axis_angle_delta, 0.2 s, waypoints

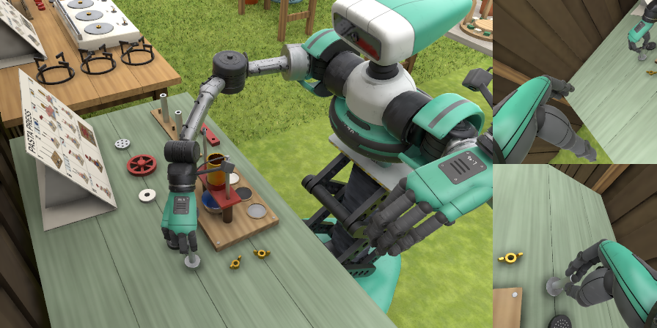R 648 37 845, 0 0 -100, 50 86 0, 7, tips 15 33 124, 24 56 125, 5 55 124, -10 40 62, -21 40 56. L 459 398 1185, 0 0 -100, -95 30 0, 96, tips 15 12 123, 21 -106 124, 4 -106 125, -13 -107 122, -28 -104 102. Base. Camera 836 561 1592, -40 -63 -67, -86 51 3

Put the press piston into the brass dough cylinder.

right position: 0.0 0.0 0.0; rotation: -0.25 0.55 -0.80 0.2; gripper: 0.0; thumb: 0.1 1.0 -0.3; index: -0.2 -0.8 -0.3; middle: 0.0 -0.4 -0.2; ring: 0.0 0.0 -0.3; little: 0.0 0.0 -0.2
left position: 0.1 0.0 0.0; rotation: 0.99 -0.15 -0.07 0.5
base: 0.0 0.0 0.0
